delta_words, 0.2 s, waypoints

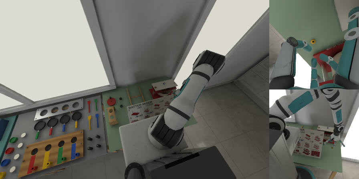R 449 914 502, -1 100 0, -39 0 92, 33, tips 0 -25 133, 112 -37 129, 14 20 133, -15 20 133, -113 -37 129. Base. Camera 1795, 0 83 56, 100 0 0

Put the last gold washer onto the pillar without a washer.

R right 3 down 41 near 4 ccw 1 close 1t500500500i500500501m499500500r500500500l500500500 B500500500
